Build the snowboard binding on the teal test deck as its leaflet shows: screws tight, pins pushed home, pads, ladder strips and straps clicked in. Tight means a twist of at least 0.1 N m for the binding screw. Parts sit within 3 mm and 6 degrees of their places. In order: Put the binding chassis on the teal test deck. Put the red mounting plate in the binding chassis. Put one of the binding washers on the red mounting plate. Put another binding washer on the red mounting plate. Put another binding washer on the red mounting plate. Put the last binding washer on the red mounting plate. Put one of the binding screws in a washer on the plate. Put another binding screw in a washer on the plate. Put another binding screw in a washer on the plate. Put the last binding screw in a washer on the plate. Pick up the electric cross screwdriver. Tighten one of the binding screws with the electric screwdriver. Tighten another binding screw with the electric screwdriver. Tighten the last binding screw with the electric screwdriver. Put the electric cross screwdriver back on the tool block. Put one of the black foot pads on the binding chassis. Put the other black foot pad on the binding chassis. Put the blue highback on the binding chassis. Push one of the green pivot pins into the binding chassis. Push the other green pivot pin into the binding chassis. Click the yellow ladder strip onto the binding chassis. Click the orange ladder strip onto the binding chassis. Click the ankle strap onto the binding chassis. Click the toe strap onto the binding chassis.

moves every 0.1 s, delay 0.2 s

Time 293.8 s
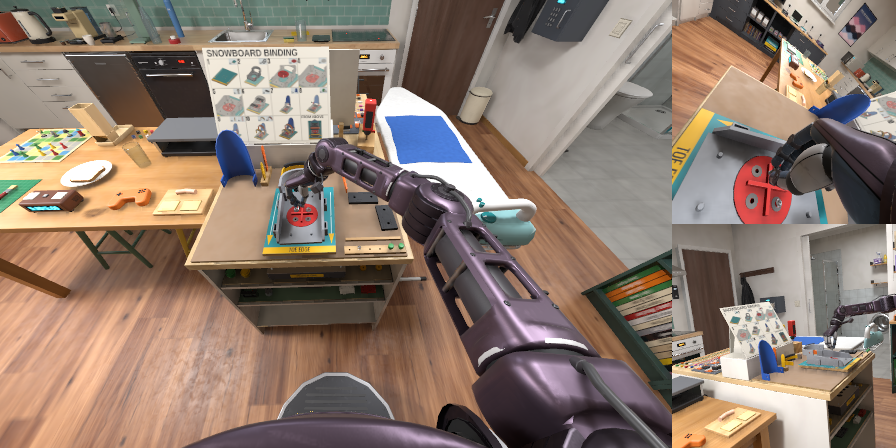C549 R477616367498600496407499538004t513531605i520548605m505547606r492534553l482534547e545568312 E500550

R496516499
R499513499
R499508499
hold
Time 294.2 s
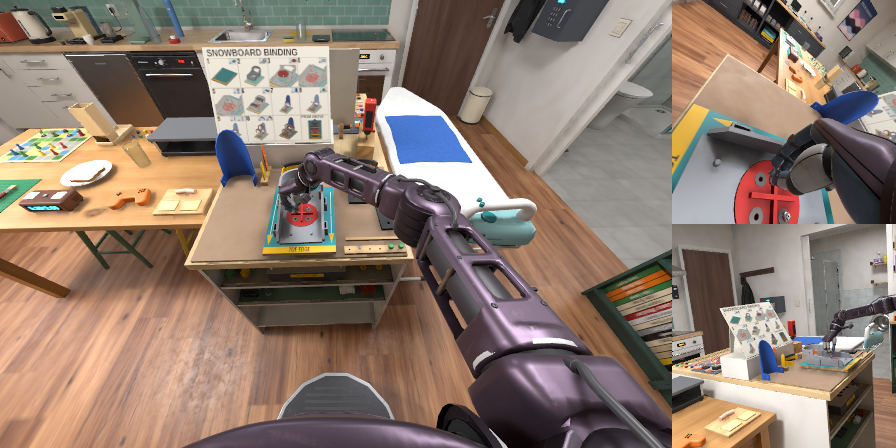C549 R473622366500600500408500540004t513531605i520548605m505547606r492534553l482534547e541569312 E500550

hold
hold
R501504500
R501509500
R500509500
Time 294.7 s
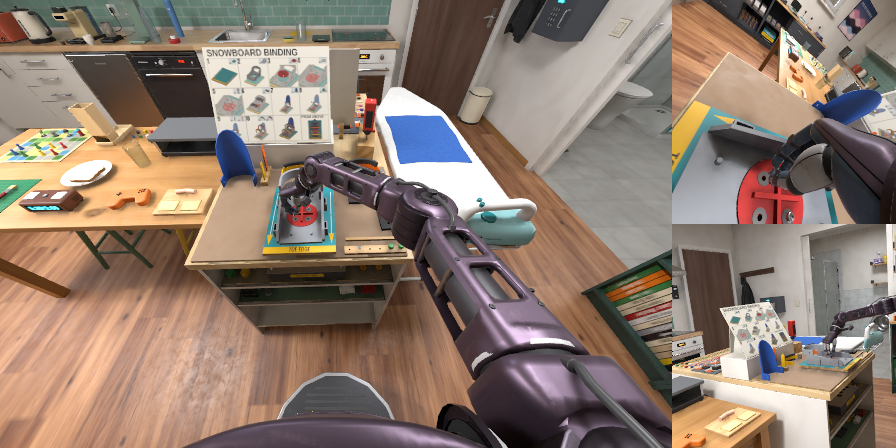C549 R473624366500600500408500540004t513531605i520548605m505547606r492534553l482534547e540571311 E500550

R500506500
R500505499
R500504499
hold
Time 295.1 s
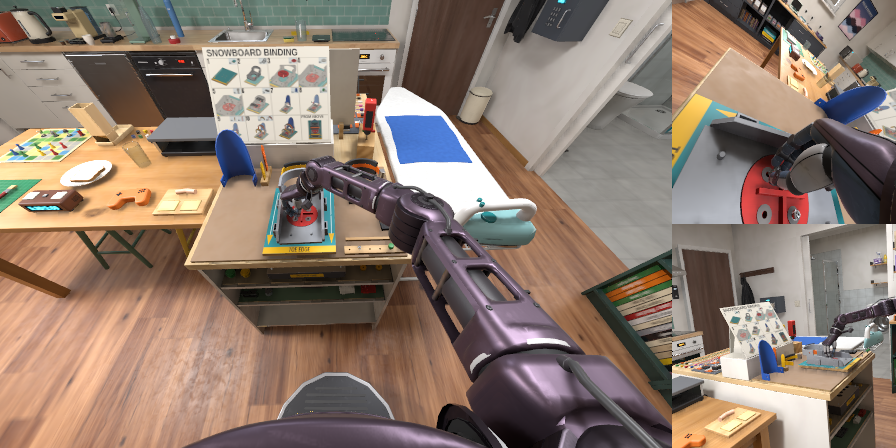C549 R473627367500600500408500540004t513531605i520548605m505547606r492534553l482534547e539573311 E500550

hold
hold
R499501499
hold
R499501500
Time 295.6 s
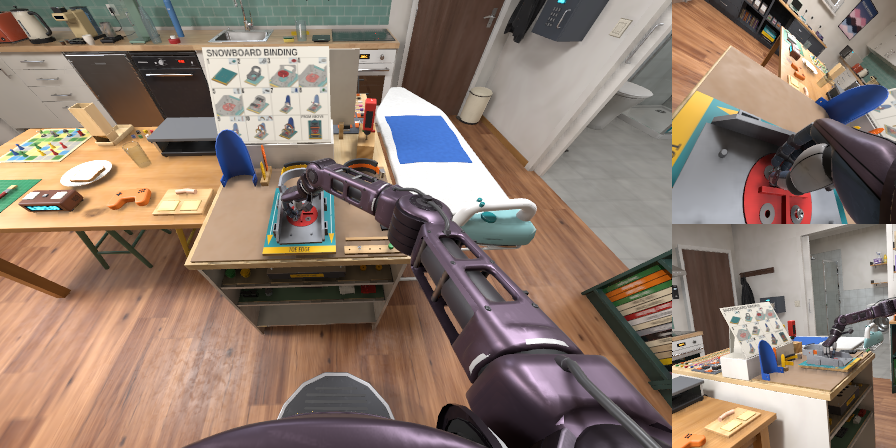C549 R473629367500600500408500540004t513531605i520548605m505547606r492534553l482534547e539573311 E500550

hold
hold
hold
R500501499
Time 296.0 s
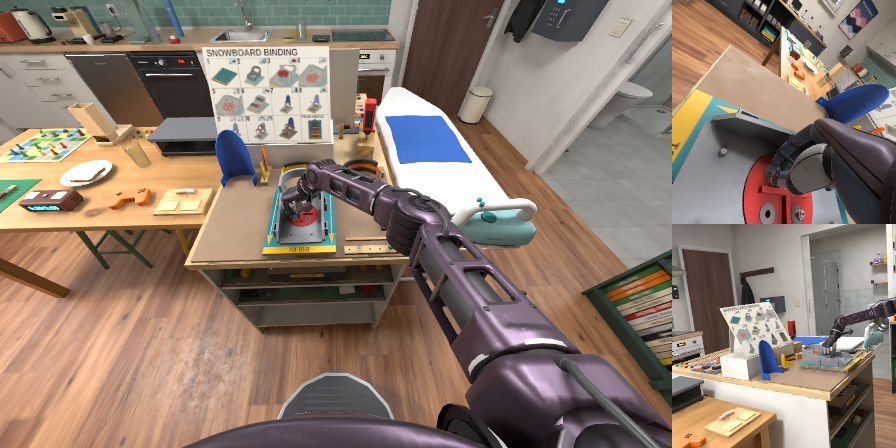C549 R473629367500600500408500540004t513531605i520548605m505547606r492534553l482534547e538574310 E500550

R500503499t500504498m500498499r500501499
Rt500501500i500499500m500499500r500500499
Rt500499500i500501500m500501500r500499500
Rt500497500i500504500m500503500r500499501
Rt500495500i500506500m500505500r500500501
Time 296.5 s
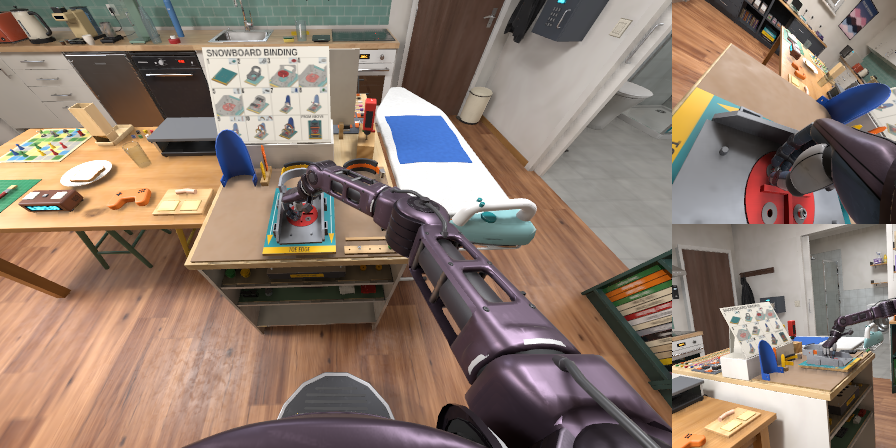C549 R473630367500600500408500540004t513531605i520548605m506547606r492534552l482534547e538574310 E500550

Rt500493499i500507500m500506499r500500501l500500501
Ri500502500m500504499r500500502
hold
R500500499m500502500r500500502l500499503
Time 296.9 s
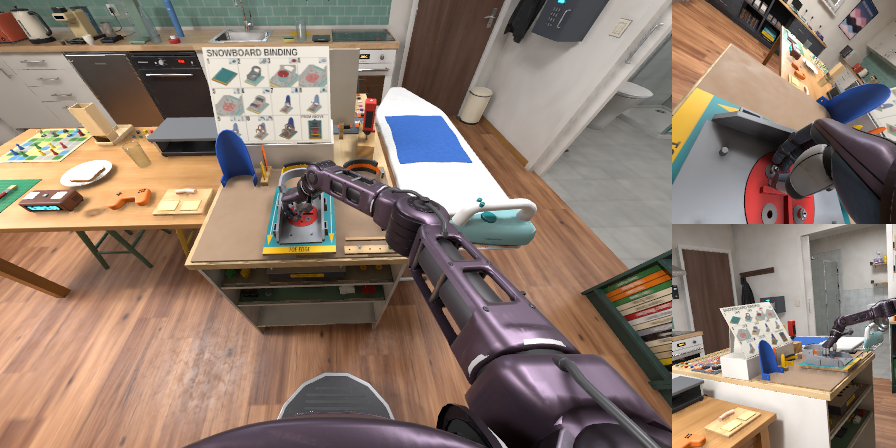C549 R473630367500600500408500540011t513528605i520553605m506551606r492533553l482534547e538574310 E500550

Rt499495501
Rt499500500i500498499m499500500
Rt500501500m500499500r500501499l501500499
Rr500500498l501500498
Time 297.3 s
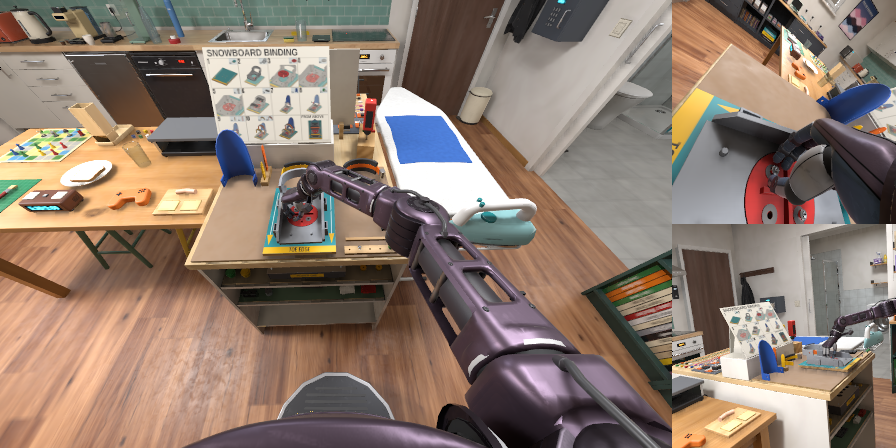C549 R473630367500600500408500540014t513527603i520553605m506553605r492533555l482533550e538574310 E500550

hold
Rr500500498l500500498
R499499499l500501499
R499493499l500501499
R500487498
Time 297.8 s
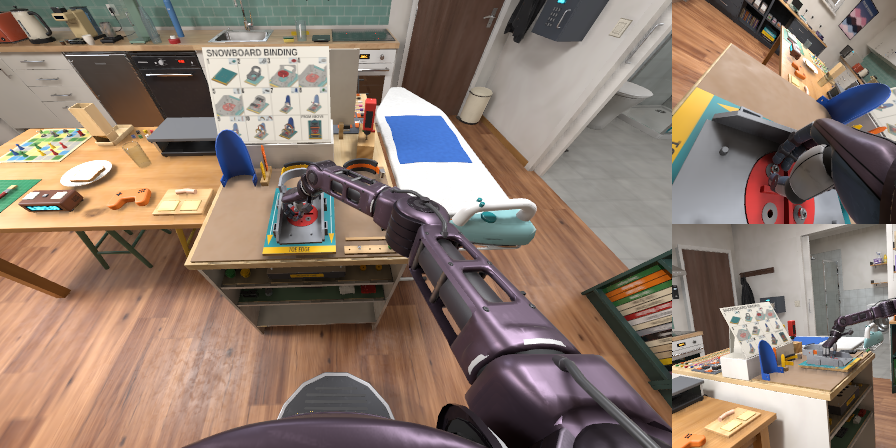C549 R473630367500600500408500540011t513528603i520552604m506552605r492533553l482533548e538574310 E500550

R502480497502501501500t500499500i500501500
R505476495504501501500t499497501i500502501m500502501r500500502l500500501
R514478489509502502500t499496501i500503501l500499502
R524484481514502503500
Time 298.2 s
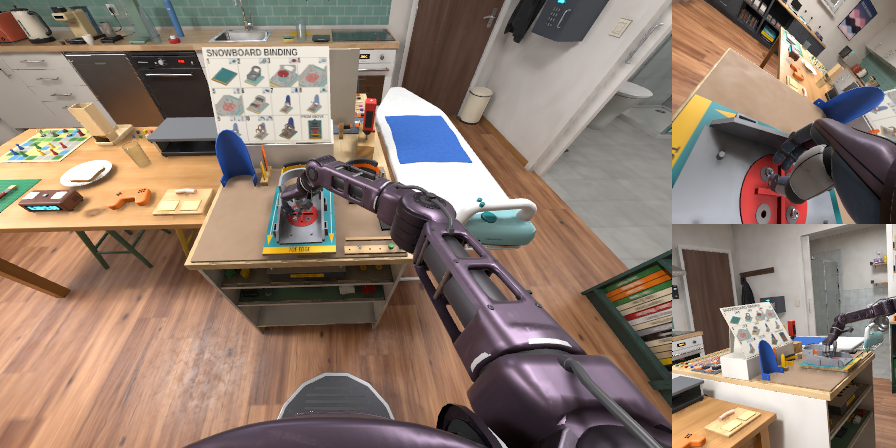C549 R474625367500600501409499541012t513528603i520552604m506552605r492534552l482534547e541572311 E500550

R535490474514501504500r500500502l500499502e563493491
R541494471512500503500
R544499472506498501500
R544505474500496499500
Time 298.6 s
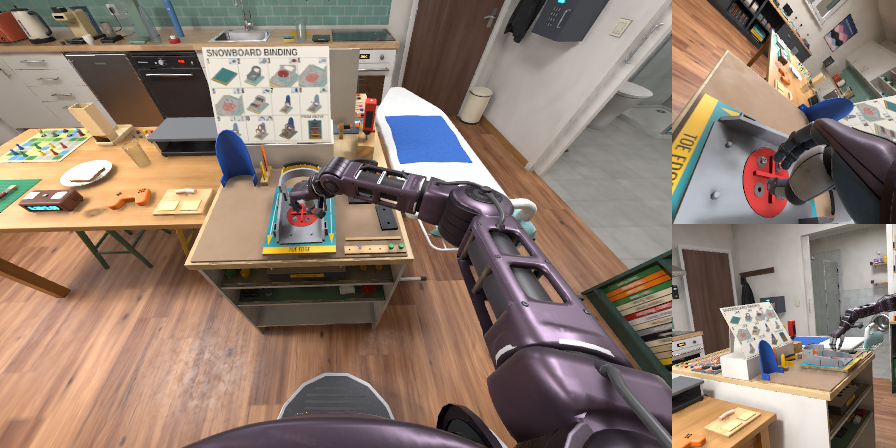C549 R483618361496598519410489542017t512524604i520554605m506554605r492534555l482533549e563568310 E500550

R545510477495494498500
R545514479491492497500
R543515482488492496500
R539516484486492496500
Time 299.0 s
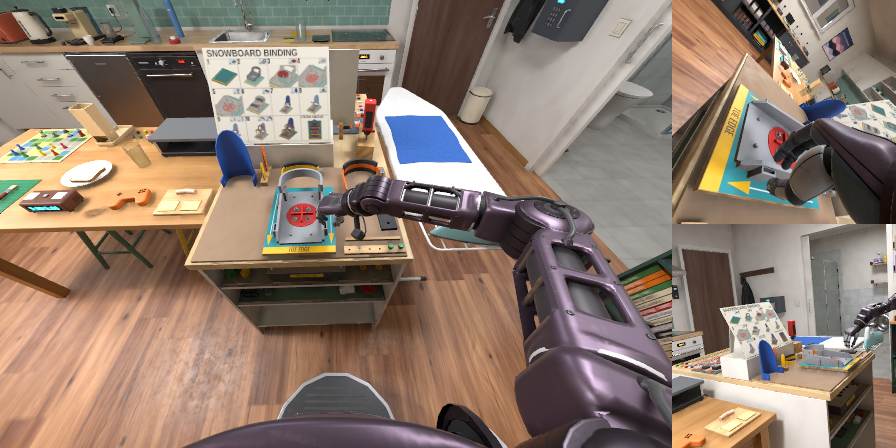C549 R503619350495597522408487537018t512524604i520555605m506554605r492534556l482533550e584568301 E500550

R530513488487493497500
R520510492491494497500
R510505496495497498500
hold
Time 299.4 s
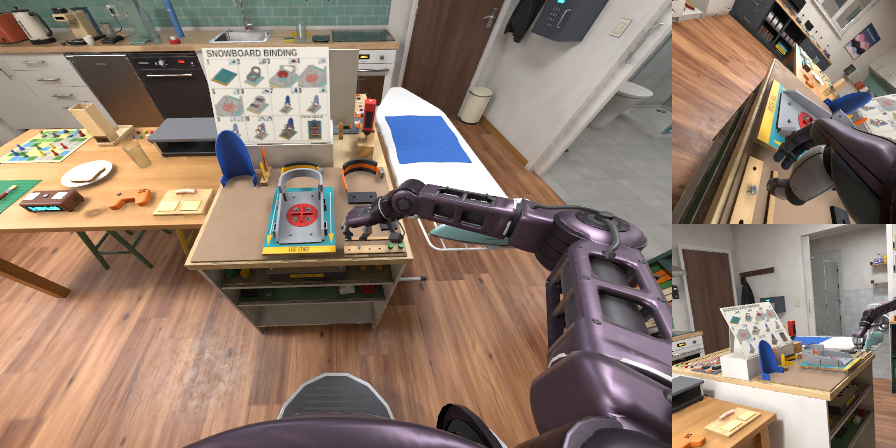C549 R519626342498600504404497528018t512524604i520555605m506554605r492534556l482533550e592567295 E500550

hold
hold
R498508500
R497515501e495505503
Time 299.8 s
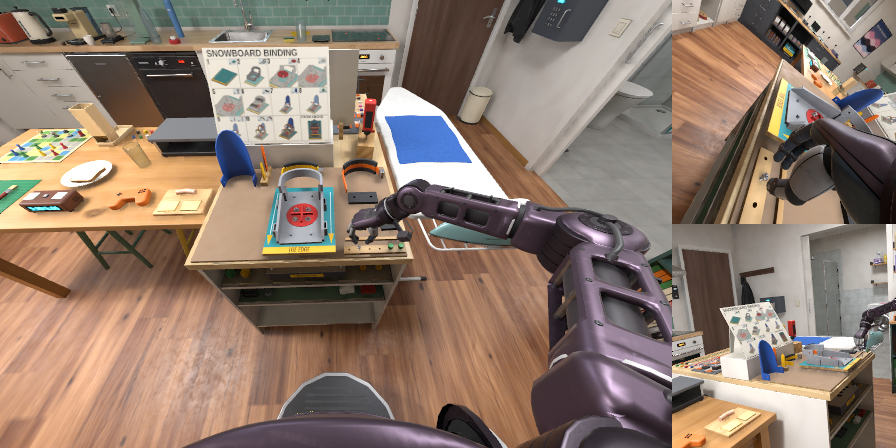C549 R522627341500600500403500526018t512524604i520555605m506554605r492534556l482533550e593567294 E500550

R497516501
R498514501
R499512500
R499509500
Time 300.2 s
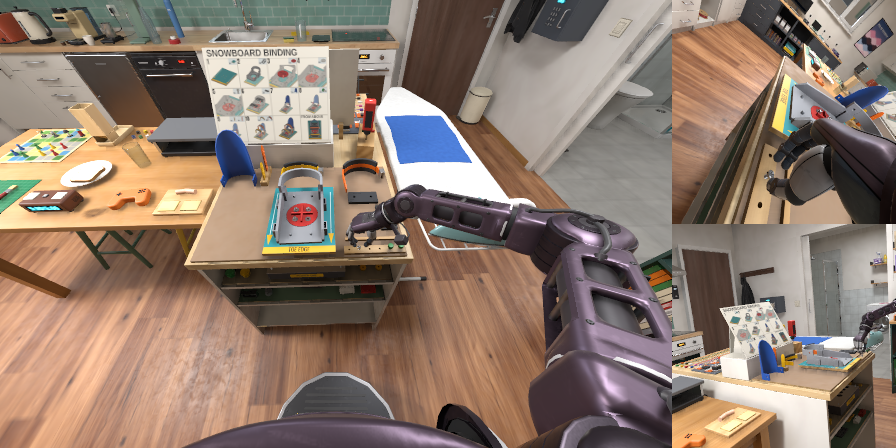C549 R522632342500600500403500526018t512524604i520555605m506554605r492534556l482533550e591569295 E500550

hold
hold
Rt500505500i500495500m500494500
hold
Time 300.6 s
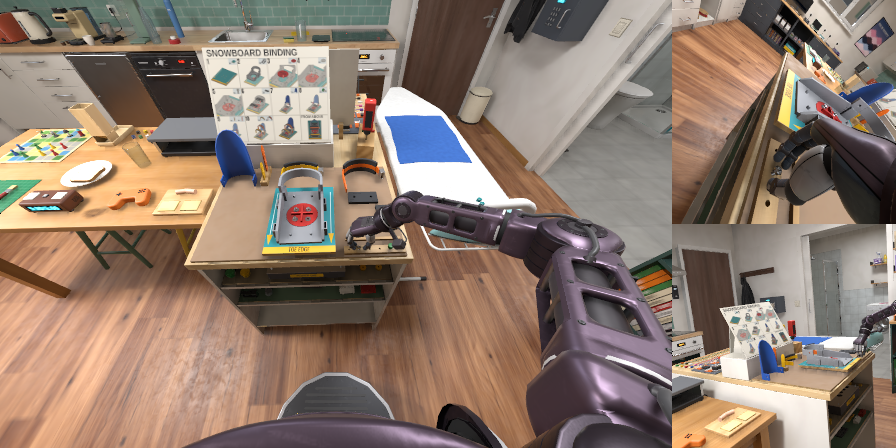C549 R522636342500600500403500526018t512524604i520555605m506554605r492534556l482533550e590571295 E500550

Ri500495500m500494500
Rt500504500i500494500m500494500
Rt500504500i500495500m500494500
R499500499t500504500i500494500m500494500
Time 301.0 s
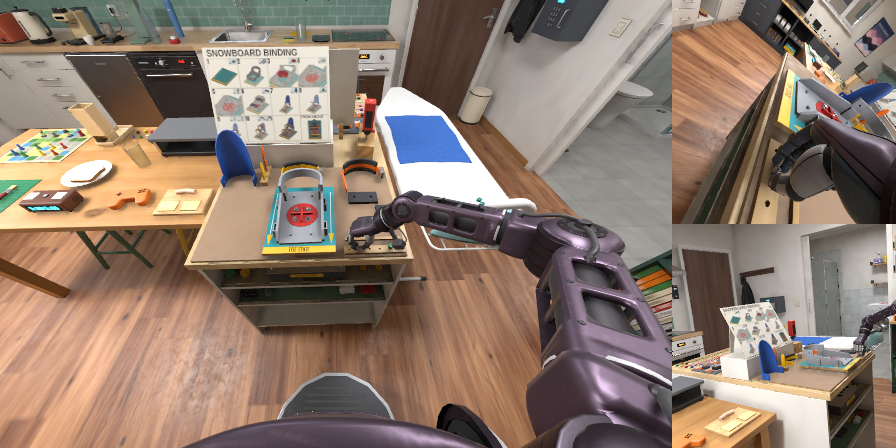C549 R521636342500600500403500526008t512528604i520550605m506549606r492534556l482533550e590571295 E500550

Rt501503499i499498499m500498499
Rt501505498r500500498l500501499
Rt501504498l500500498
Rr500500498
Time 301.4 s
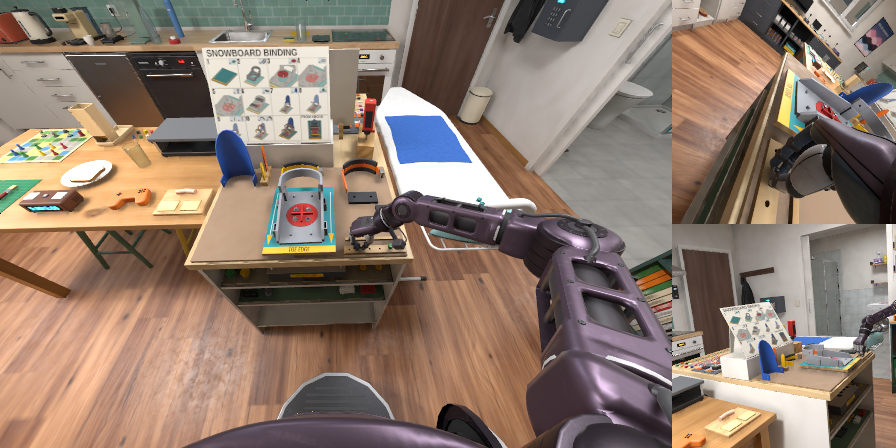C549 R521636342500600500403500526004t512529605i520546606m506544606r492534556l482533550e590571295 E500550

Ri500497499r500500498l500500498
hold
hold
R499498499
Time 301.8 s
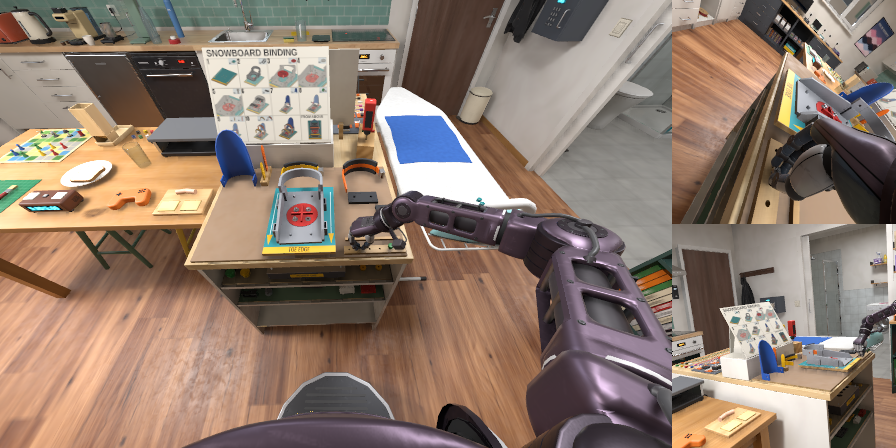C549 R522636342500600500403500526004t513529604i520547606m506545606r492534553l482533548e590571295 E500550

R499497499
R499496499
R499496499
hold
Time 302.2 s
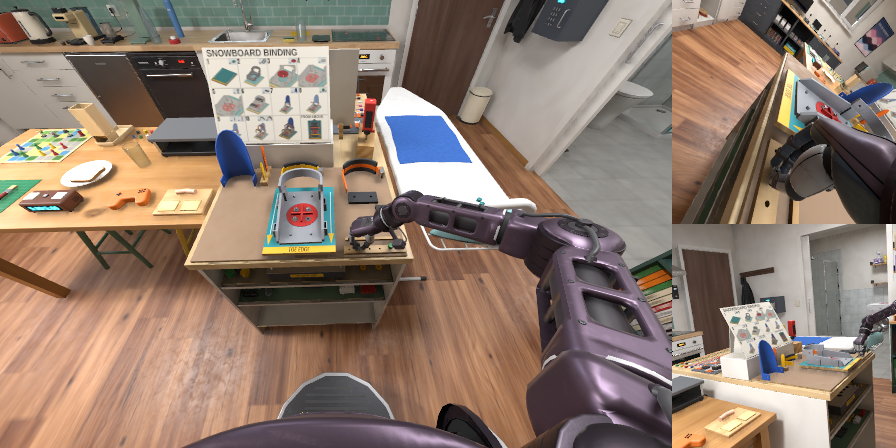C549 R521635342500600500403500526004t513529604i520547605m506545606r492534552l482533547e590571295 E500550

hold
hold
R499497499
R499494499
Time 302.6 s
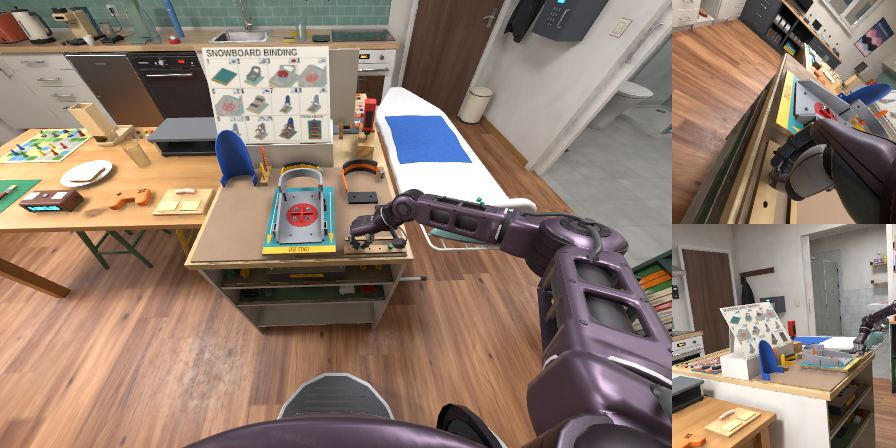C549 R521635342500600500403500526004t513529604i520547605m506545606r492534552l482533547e590571295 E500550

R499491499
R499490500
R498487500
R496483501
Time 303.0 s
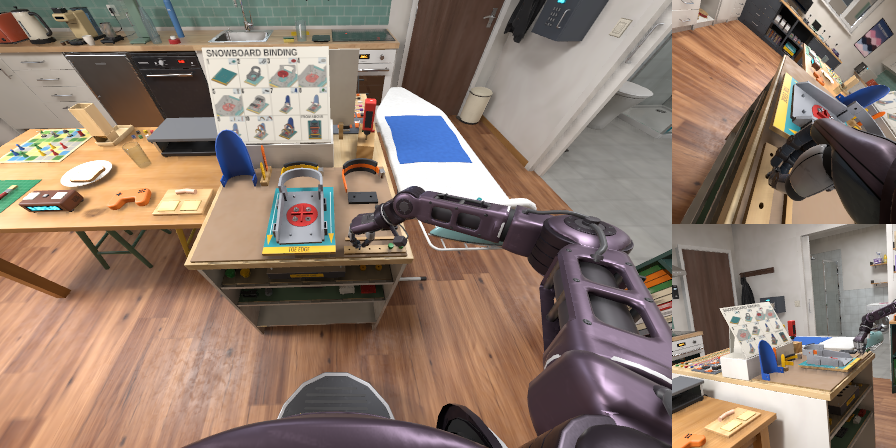C549 R521632342500600500403500526004t513529604i520547605m506545606r492534552l482533547e591570295 E500550

R490482505
R483485508
R476486511499501500500
R473485514500502501500e479491516
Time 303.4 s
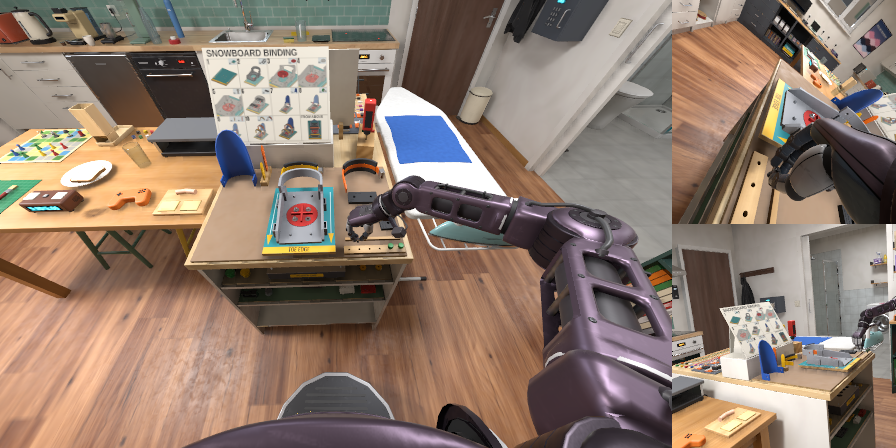C549 R519625344500600500403500526004t513529604i520547605m506545606r492534552l482533547e590567296 E500550

R472486515500502501500
R472487515500502500500
R471488516500503500500
R470490516501503500500
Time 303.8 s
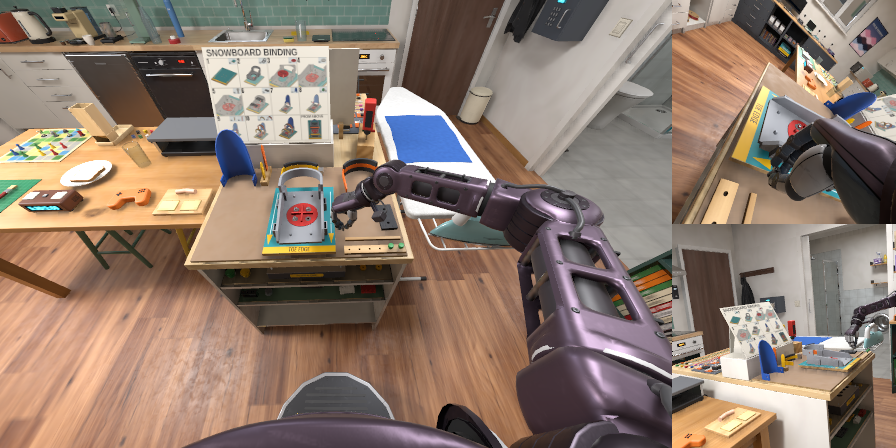C549 R508619350499600499404499528004t513529604i520547605m506545606r492534552l482533547e582564303 E500550

R470492517501503500500
R471494517501504500500
R471496517501505500500
R472499517501505499500
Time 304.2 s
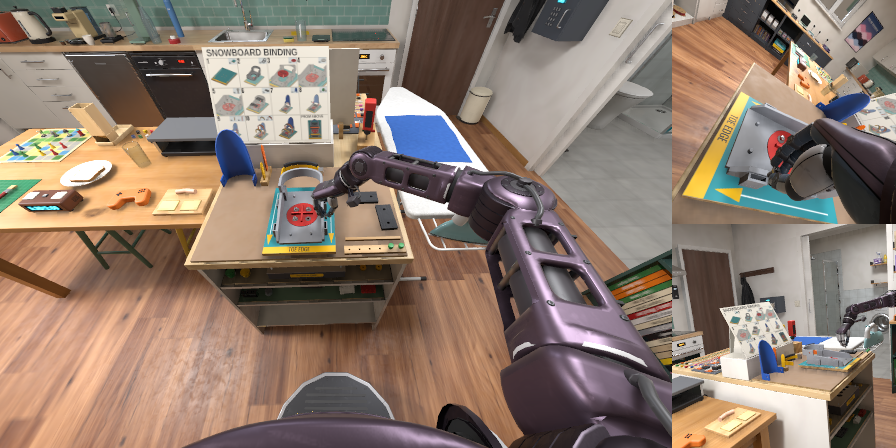C549 R496616358499600499405499532004t513529604i520547605m506545606r492534552l482533547e569563309 E500550

R476503515501504499500
R481507512501504499500
R489512507
R494515503
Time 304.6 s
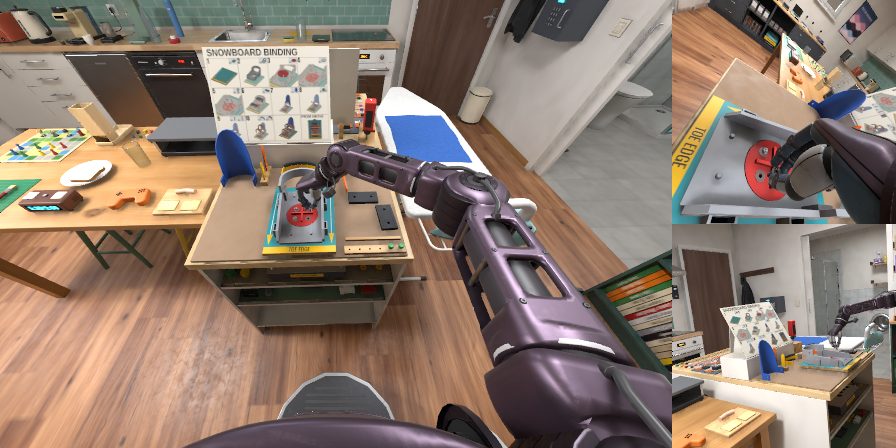C549 R485616365500600499408500538004t513529604i520547605m506545606r492534552l482533547e556563312 E500550

R498516500e495506499
R499513499
R499507499t499504499i499498499r499501499
hold
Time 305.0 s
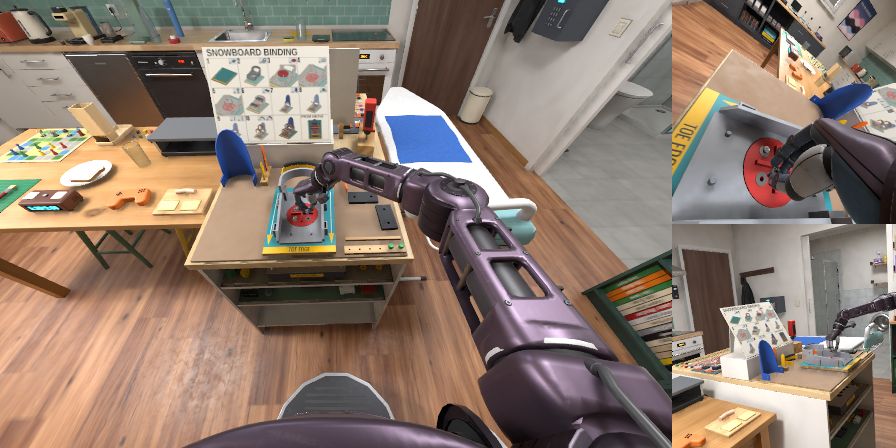C549 R483623367500600500408500540004t513529604i520547605m506545606r492534552l482533547e550566312 E500550

hold
hold
R500504500503501502500
R500508500505501504500
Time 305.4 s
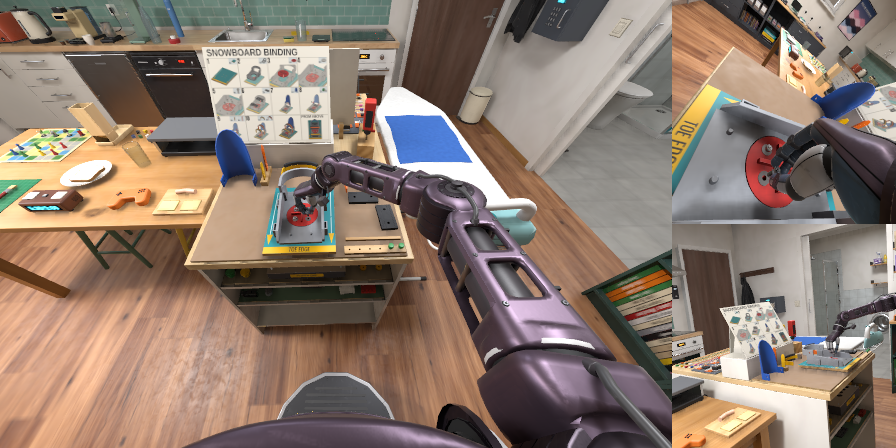C549 R483624367500600500408500540004t512530604i520547605m506545606r491534552l482533547e550567312 E500550

R500508500504500505500
R500506500503500504500
R499505499
R499504499t501503500m499498499
